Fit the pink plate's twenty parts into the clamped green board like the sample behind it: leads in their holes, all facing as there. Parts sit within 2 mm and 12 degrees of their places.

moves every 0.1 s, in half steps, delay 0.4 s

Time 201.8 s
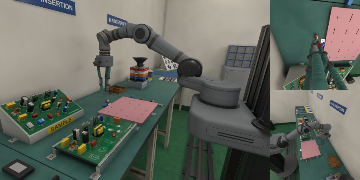C516 R457566472504600495590499544024e508485454

R545500400473438485500
R545500400471438485500
R545500402469440487500
R545500402467440488500
R545500402463442490500
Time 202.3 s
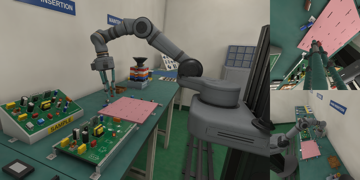C516 R469566446525596487549499587024e507480443

R545500402461444490500
R545498404460446492500
R545498402458448492500
R543498404456450492500e484518459
R543498404454450494500
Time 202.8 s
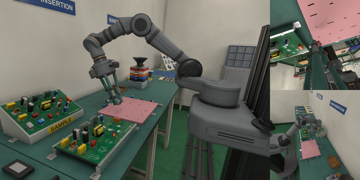C516 R482566419545587480495524597024e504479431

R545498404450452496500
R544502406450456496500
R530516418454462496500
R515532439462470498500
R497542470478484499500
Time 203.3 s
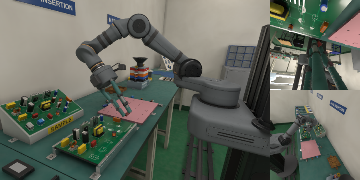C516 R495565393562574474456560567024e500482419

R484542499492496500500
R482526509
R486508507
R492498502504500510500
R494496502509500520500
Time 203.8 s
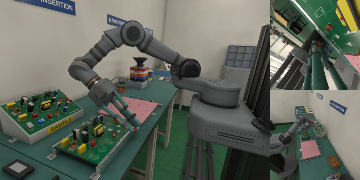C516 R502571374574561471444579525024e493491408

R494496502511500525500
R494498504513500529500
R494500504514500531500
R494500504516500533500
R494500504516500535500e568456499
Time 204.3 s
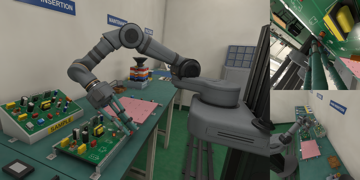C516 R499574376569566472439575526024e494490409

R494500502516500537500
R496502504516500537500
R496502502518500537500
R496504502518500539500
R498504502518500539500
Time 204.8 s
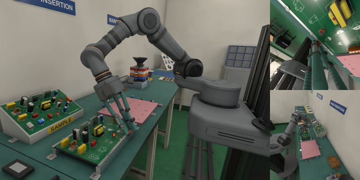C516 R498574376547586482421550534024e509477408

R498502502511500525500
hold
hold
hold
hold
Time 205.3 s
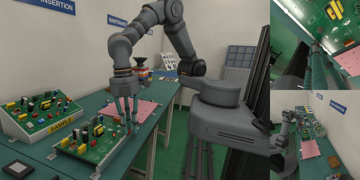C516 R498575376513599496409513539024e529467406

R500498500
R502494498500502502500
R498482494500514502500
R490474492500530502500
R479480487498550502500
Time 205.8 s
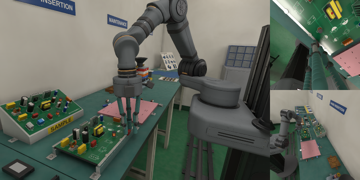C516 R499575376510600498409510539024e530467406

R473490483496564502500
R471494481496568502500
R469496481496568502500
R469498479494568500500e494516498
R471500481494570500500
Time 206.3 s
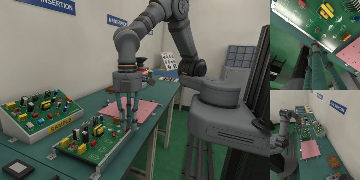C516 R496570374507600496419508558024e532465407

R471500483492570500500
R471498481492568500500
R471500481492568498500
R471506481490566496500
R475516485490554496500
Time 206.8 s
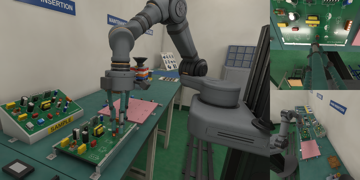C516 R488570369501599490471510595024e530468406

R481522489494540498500
R492516494496522500500
hold
hold
R500500500
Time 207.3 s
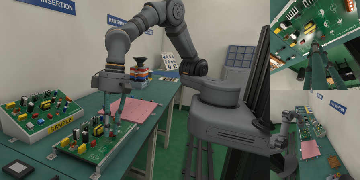C516 R481571364495598483530517594024e528470406

hold
hold
R500502500
R500504500
R500504500
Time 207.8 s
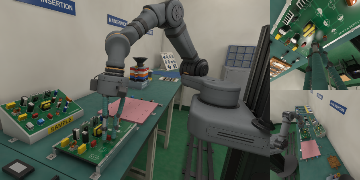C516 R480573363493598482539519590024e528471405

R500504500
R500506500
hold
hold
hold
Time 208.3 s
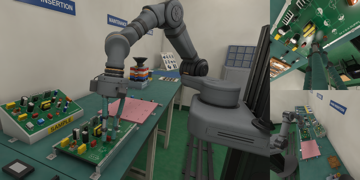C516 R480574363494598482539519590024e527472405

R500502500
R500504500500500500510
R500504500500500500505
hold
hold
hold
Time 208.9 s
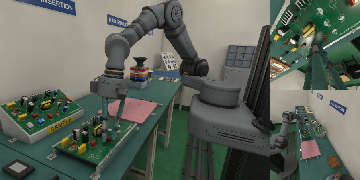C516 R480575363493598482539519590024e527472405

R500492500
R500484502500502500500
R503474514500508498500
R509472530500518496500
R519480563500538492500
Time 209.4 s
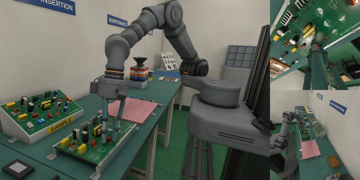C516 R480575363494598482539519590029e527472405

R529492595499558488500
R533498613499568488500
R535500612501568488500
R535500612501570486500e540492550
R534500615501570486500
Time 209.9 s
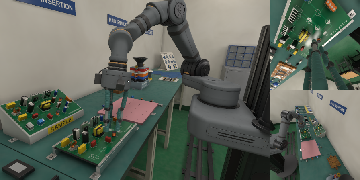C516 R483570373494598484558517580029e531468410

R536500614501570488500
R534502615502568490500
R533502613504568490500
R533500613504570490500
R533500613504570490500
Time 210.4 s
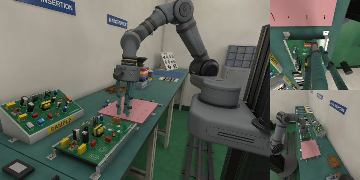C516 R492569404495599487596508526029e542464424

R534500615504568492500
R534500615504568494500
R535500612504570494500
R535500612504570494500e518512543
R533502613504570494500e518516543
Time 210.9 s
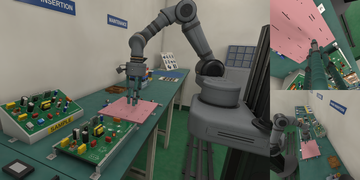C516 R500569435497600492592499462029e551462437

R536502614506570494500
R533500613506568496500
R531504609506566498500
R531510601506562498500
R519524569504542498500
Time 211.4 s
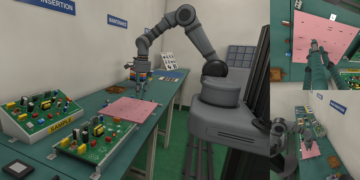C516 R509570466499600495549497413029e557464449

R510534536504520498500
R500524510504506500500
R500508500502502500500
hold
R500500500
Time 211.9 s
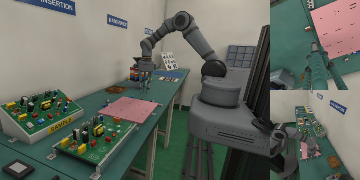C516 R516573490500600499499499400029e558468461

R498502502
R488514511500498500500
R481528517
R483538517
R490538508
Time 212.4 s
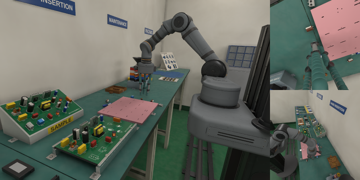C516 R516575491501600500497500400029e557470462

R496526504
R498512502
R500502500
hold
hold
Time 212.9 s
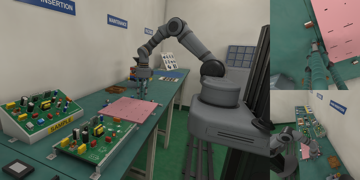C516 R513583494501600500498500400029e552475466

R500500500500500500485
hold
hold
hold
hold
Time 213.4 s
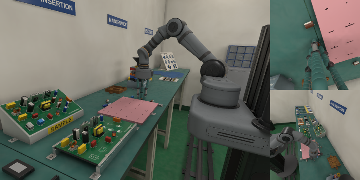C516 R513584494501600500498500400029e552476466

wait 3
R500494500
R500484500
R500466500500498500500
R500452494500492500500
R497452470498470494500
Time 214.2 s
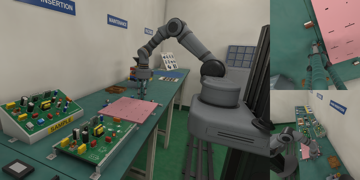C516 R513584494501600500498500400017e552476466

R493462444494446490500
R491480430491432488500e483492471
R493494428489426488500e477498473
R495500428487426489500e471500475
R493502428485426489500
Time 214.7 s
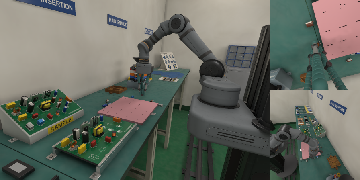C516 R513575492502600499508499400017e554471463

R491502428484426491500
R490500426482426491500
R492498426480428493500
R493500428478428493500
R493500428476428493500
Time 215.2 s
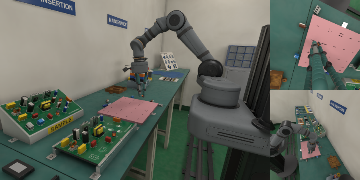C516 R511572473514599495568486428017e547469455

R493500428474430495500
R493500428472430495500
R493500430470430495500
R491500428468430498500
R491500428468432498500e467518472
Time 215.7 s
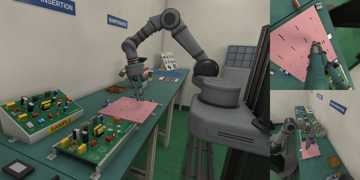C516 R509572453527596490596472491017e538469448

R493498428466434500500
R495500430464434500500
R493500428462434500500
R491500428460436500500
R493500428458436502500
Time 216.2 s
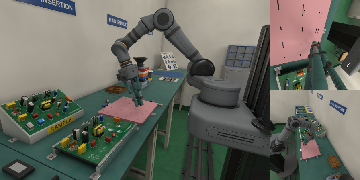C516 R507572433539591485578476558017e528472440

R493500430456438504500
R493498428456440504500
R493498428454440504500
R493500428452440504500
R491500430452442504500
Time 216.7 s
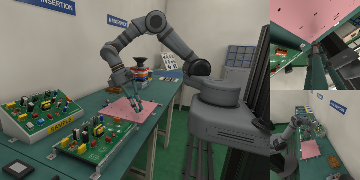C516 R506572414550584481528506596017e518476431

R493498430450444506500
R493498428448444506500
R493500428446446507500
R489504432448450506500
R486516451458462506500
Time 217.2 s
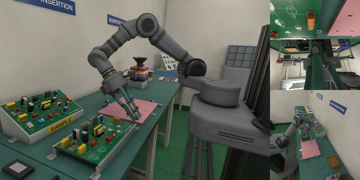C516 R504571395560576476474547584017e507481421

R485526471470474505500
R486520491484488505500
R488508501
R492498504505500512500e518488503
R494496502509500522500e540468502
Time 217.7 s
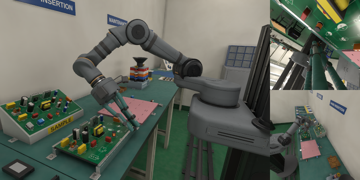C516 R501572377569567473442573535017e497489410

R496494502513500529500
R494496502514502531500
R494498502516500535507
R496498502516500537500
R498500504518500539500
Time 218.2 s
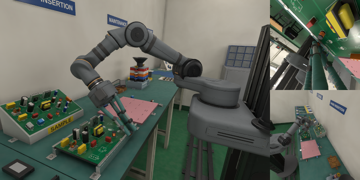C516 R499575376564572475433569528017e499489409

R498502504518500539500
R500504502520500541500
R500502500518500539500
R500500500509500526500
R498500500502500508500
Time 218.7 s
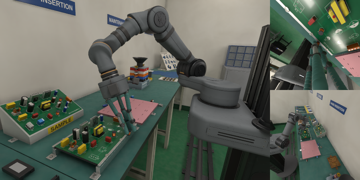C516 R498574376536592486415538537017e517475408

hold
hold
hold
R502498500
R502494500500504500500
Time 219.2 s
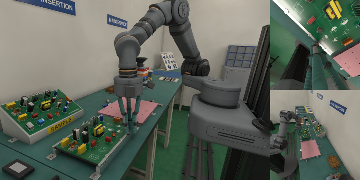C516 R499575376509600497408509539017e532468407

R496484504502520500500
R485478513502538502500e511502514
R473482519502556502500e503504516
R467492526502570502500e495504516
R463498526502574502500e495506516
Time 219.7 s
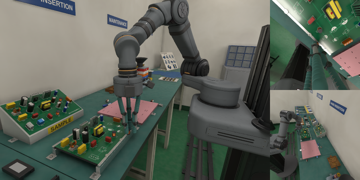C516 R499574376509600498409509540017e532468407

R463498528502576502500
R465496528500576502500
R465498528500576502500
R463498528500576502500
R463498526500576502500
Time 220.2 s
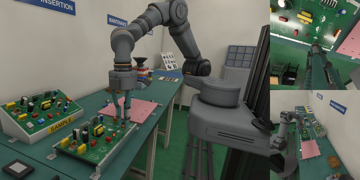C516 R491571381506600496442506581017e532469411

R463498526498576502500
R467504526498572502500
R471514523498562502500
R479524517498546502500
R488518507498524502500
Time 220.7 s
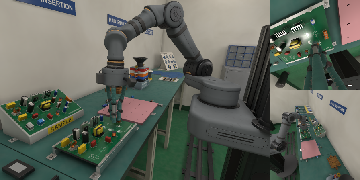C516 R482570389501600494511505599017e530471415

hold
hold
hold
hold
R500500502
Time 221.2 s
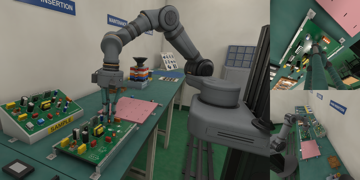C516 R475574393497600493556507582017e527474417

R500502502
R500504500
R500504500
R500504500
R500506500
hold
